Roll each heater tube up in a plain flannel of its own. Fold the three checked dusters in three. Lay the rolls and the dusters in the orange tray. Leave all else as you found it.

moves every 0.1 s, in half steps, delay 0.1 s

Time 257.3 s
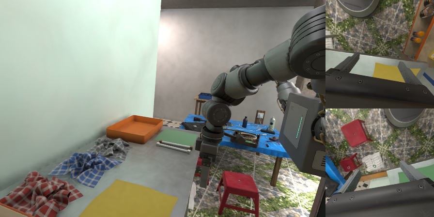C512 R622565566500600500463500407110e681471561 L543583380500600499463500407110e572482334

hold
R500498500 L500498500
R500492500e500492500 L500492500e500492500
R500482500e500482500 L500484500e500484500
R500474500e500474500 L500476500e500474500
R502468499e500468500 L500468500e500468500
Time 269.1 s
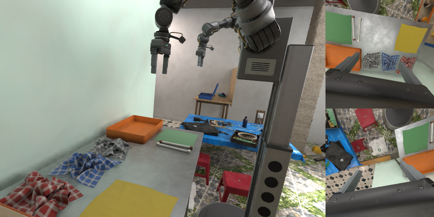C512 R576486629500600500463500407110e635393624 L496504444500600499463500407110e525403398

L499498492503500501500
L498498486504500500500e511498485
L499500481504500500500e513494484
L498500479504500500500e515496479
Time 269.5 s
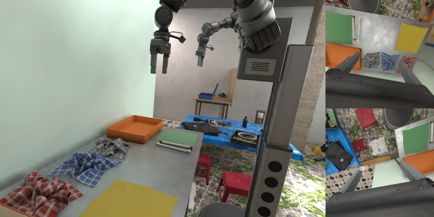C512 R576486629500600500463500407110e635393624 L496504441500600502463502407110e527403395

L499500477506502500500e517500474
L500498474509502501500e522500469
L500500472509502501500e524500464
L500502468512500502500e526502464
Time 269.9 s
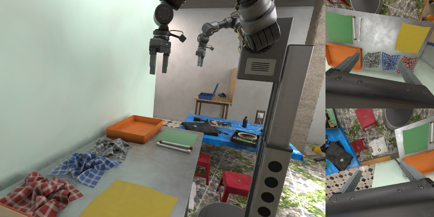C512 R576486629500600500463500407110e635393624 L496504437500600507462506408110e530403390

L502502467513500501500e530504458
L504504468513502501500e531508455
L506508467516504502500e535512453
L509510468519504503500e536514451
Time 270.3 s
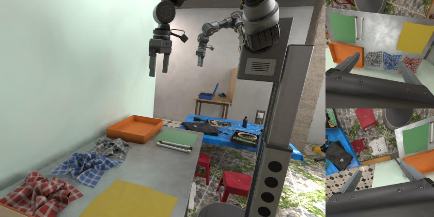C512 R576486629500600500463500407110e635393624 L496505430499599517461515409110e537404381

L510510472519504505500e538518450
L511514474521506504500e538524450
L513518478524506505500e538530450
L515520483526506507500e539536448
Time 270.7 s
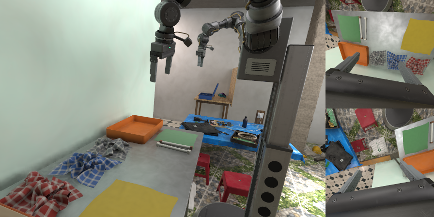C512 R576486629500600500463500407110e635393624 L499508423496594534456529415110e547410368

L518522491527508508500e537540448
L518522497527510508500e535544453
L520522501530510510500e533544459
L521520504530510510500e531544464
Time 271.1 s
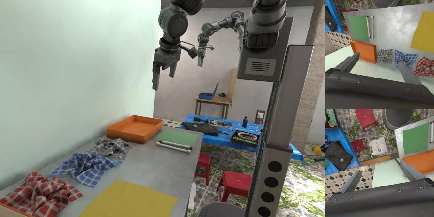C512 R576486629500600500463500407110e635393624 L503513422494584553448543426110e554419358

L523518510530512511500e528544467
L523518514533512513500
L522516517534512514500
L523514519533512517500e520550475
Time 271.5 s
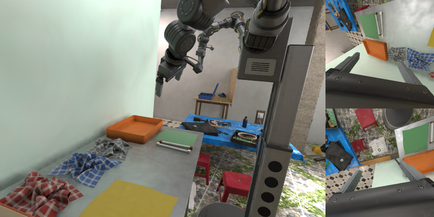C512 R576486629500600500463500407110e635393624 L507516425492569572438553443110e560428351

L526512522533512519500e520554475
L526512526534510521500e515556479
L526510526533510523500e507554486
L526508528532510526500e507556486
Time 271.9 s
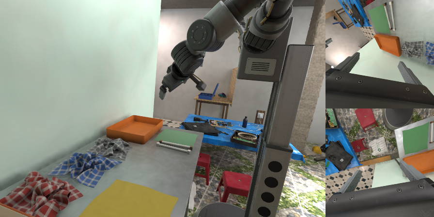C512 R576486629500600500463500407110e635393624 L513519430490547588425554462110e563440347

L525504531533508528500e501552491
L526502533531508529500e496552495
L529502529529508529500e494556496
L529500529528506527500e491552499
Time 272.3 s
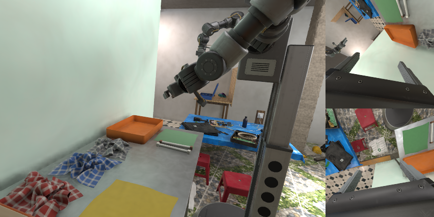C512 R576486629500600500463500407110e636393624 L518519436488524596413544479110e563451345

L530514527528502515500e480554504
L536546526524498484500
L543590537518494443500
L528612560506494424500e438592538
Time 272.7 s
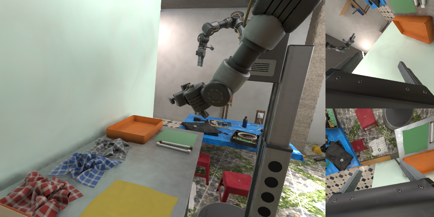C512 R576486629500600500463500407110e636393624 L526529443488508599419556486110e555466348

L495582573494496447500e453570534
L473544573487498477500e473544524
L470526564484496492500e488532513
L469518556483496496500e492530512
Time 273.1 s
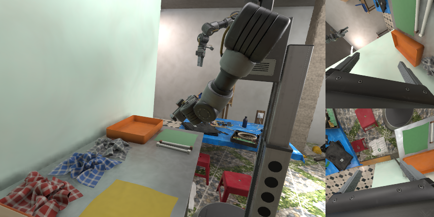C512 R576486629500600500463500407110e635392624 L522542458488517598436574479110e548478354

L472516548483496496500e494532513
L472512544486494497500e498532512
L469510536484494498500e502530510
L469510530485494500500e505530507
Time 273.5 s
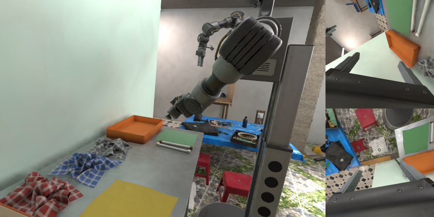C512 R576486629500600500463500407110e635393624 L517545467485527595438573470110e547483356

L470508523485492500500e507532508
L472506516484490502500e509528505
L471504508484490502500e510526504
L470504501486488502500e512526504
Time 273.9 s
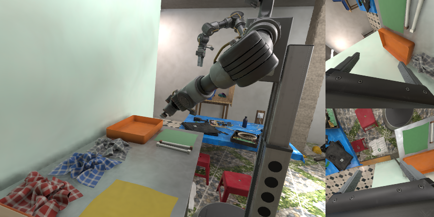C512 R576486629500600500463500407110e635393624 L510547471479539590440568457110e549491358

L468504496486488502500e515526505
L468502489484488504500e516524502
L469502482484488504500e518522501
L472502479484486504500e518520501
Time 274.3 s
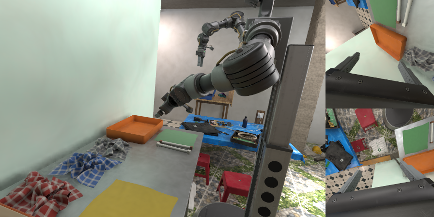C512 R576486629500600500463500407110e635393624 L503547469470548583443561444110e553497359

L472502474486486503500e518518501
L473502470486486503500e519518499
L476502467486488503500e519516499
L478500466486488503500e517514500
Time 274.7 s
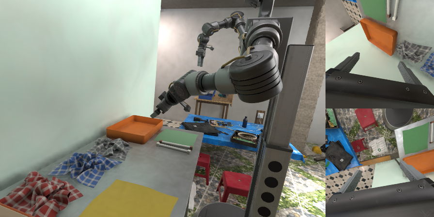C512 R576486629500600500463500407110e635393624 L497548463461555574448553433110e557500358

L478500466488488503500e517514500
L480500467488488503500e517514500
L482500466488488503500e515510500
L487500467490488502500e514508498
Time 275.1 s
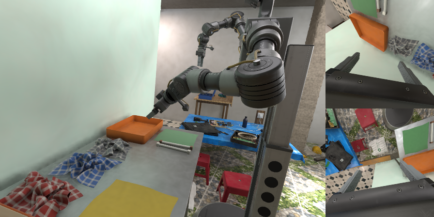C512 R576486629500600500463500407110e635393624 L493548456454560565453546424110e560503358

L488500470492490501500e514508498
L490500474492492501500e513508499
L490500476493494503500e509504501
L494500481494494502500e508504499
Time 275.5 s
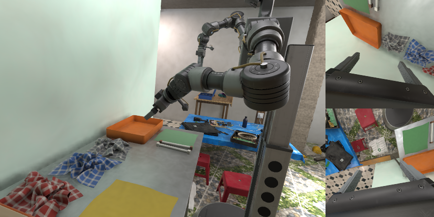C512 R576486629500600500463500407110e635393624 L491548450449563559457541419110e563504358

L496500484496496501500e506504500
L496500491496498501500e504502499
L498500494498498501500e501500502
hold
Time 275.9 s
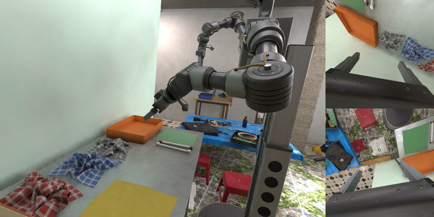C512 R576486629500600500463500407110e635393624 L490548447448564556459538417110e564504358

hold
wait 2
R500502500499498503500
R498506501498494505500
R494510502496490506500
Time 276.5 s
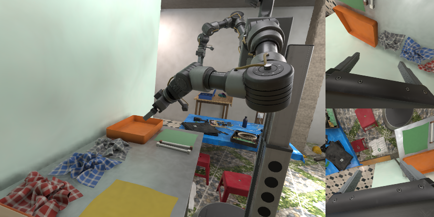C512 R576487629499600499464499407110e636393625 L490548447447564556459538417110e564504358

R493512503495488509500
R490516502494486513500
R488518503492482518500
R486522502491478521500
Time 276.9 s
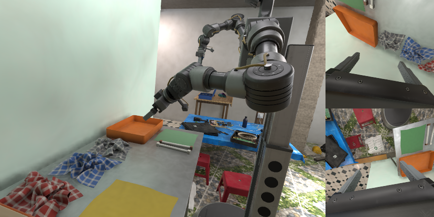C512 R574489629493600496472494404110e639396628 L490548447447564556459538417110e564504358

R483524500493476525500
R478524498494474528500
R475524497494472533500
R471524497495472536500
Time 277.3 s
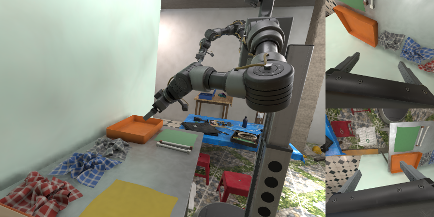C512 R570494629477597488491485402110e647405635 L490548447447564556459538417110e564504358

R467522494497472540500
R464520491498472544500
R463516489502474547500
R461512490505478550500
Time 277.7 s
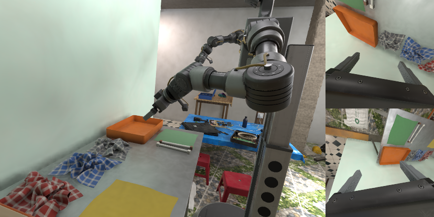C512 R562499628451584477520485403110e659426644 L490548447447564556459538417110e564504358

R457508489506480553500
R457504489510484556500
R456498492512488558500
R457492494514494557500
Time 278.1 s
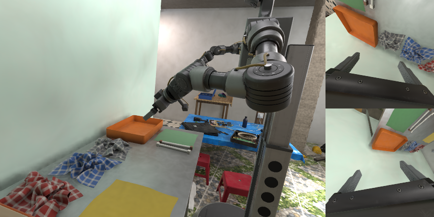C512 R553501625425561473536502407110e668451646 L490548447447564556459538417110e564504358

R459490495518500555500e526632490
R462486496520508555500e522642480
R463482500519514553500
R470482506518520549500
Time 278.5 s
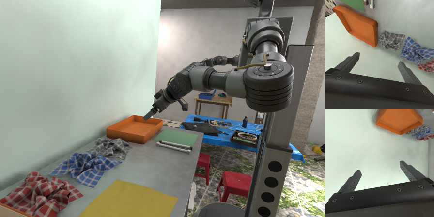C512 R545498625406529480528528408110e673479643 L490548447447564556459538417110e564504358

R475484508518524545500
R482488509518528538500
R486494512515534533500
R488502513514538524500
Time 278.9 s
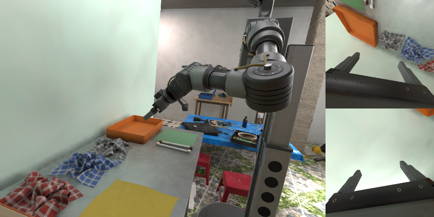C512 R540495627400501501500544410110e671507631 L490548447447564556459538417110e564504358

R491520510514538514500
R491546506518538501500e466604415
R488572498521536487500e463588418
R487590488522528474500e465568428
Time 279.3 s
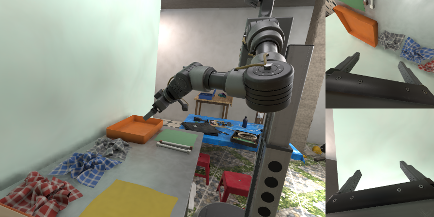C512 R538502628404492527473554420110e664529614 L490548447447564556459538417110e564504358

R486602476524520462500e470554437
R488606466526512457500e474544446
R491608456525506455500e476536451
R493610451524500454500e480530456
